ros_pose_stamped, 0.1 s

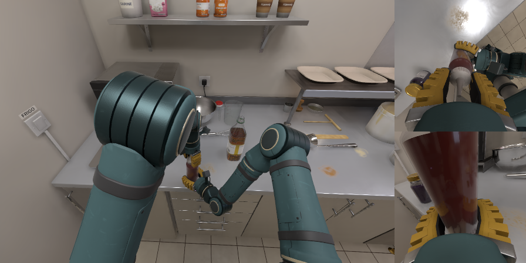R 533 50 63, 75 64 -17, 65 -76 0, 51. L 524 45 195, 1 -1 -100, -80 -60 0, 34. Camera 94 3 714, 76 3 -65, 4 -100 0
right_pose: {position: {x: 0.5333, y: 0.0498, z: 0.0629}, orientation: {x: -0.717, y: -0.264, z: -0.606, w: 0.220}}
right_gripper: {position: 0.0512}
left_pose: {position: {x: 0.5236, y: 0.0453, z: 0.1951}, orientation: {x: 0.895, y: -0.445, z: 0.005, w: 0.001}}
left_gripper: {position: 0.0344}

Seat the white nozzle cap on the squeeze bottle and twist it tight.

right_pose: {position: {x: 0.5338, y: 0.0510, z: 0.0625}, orientation: {x: -0.718, y: -0.265, z: -0.605, w: 0.220}}
right_gripper: {position: 0.0407}
left_pose: {position: {x: 0.5215, y: 0.0462, z: 0.1921}, orientation: {x: 0.895, y: -0.447, z: -0.001, w: 0.001}}
left_gripper: {position: 0.0226}
